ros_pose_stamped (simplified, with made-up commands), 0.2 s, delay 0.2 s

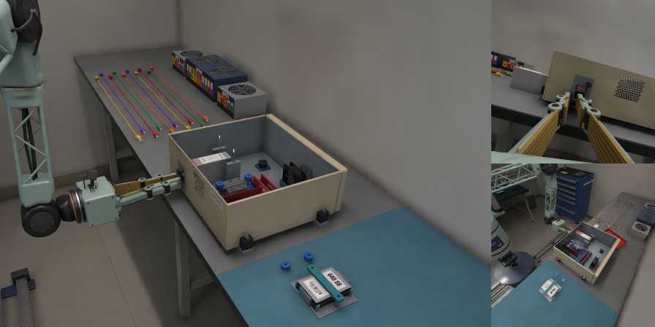R 607 526 844, 100 0 0, 0 -99 13, 19. Base. Camera 283 -414 1512, 44 73 -52, 87 -49 5
pose: {position: {x: 0.6075, y: 0.5265, z: 0.8443}, orientation: {x: 0.707, y: 0.047, z: 0.704, w: 0.044}}
gripper: {position: 0.0187}
base: {forward: 0.0000, left: 0.0000, turn_left: 0.000}

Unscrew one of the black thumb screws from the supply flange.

pose: {position: {x: 0.6075, y: 0.5196, z: 0.8428}, orientation: {x: 0.686, y: -0.181, z: 0.681, w: -0.180}}
